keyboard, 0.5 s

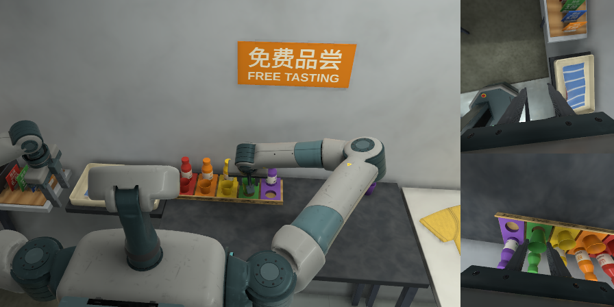R 53 1003 1067, 5 87 50, -100 0 9, 45. L -537 887 896, 2 98 18, 9 -18 98, 59. Base. Camera 1076, -1 63 77, 100 1 0

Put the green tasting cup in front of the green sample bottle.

R> d1 f2 x3
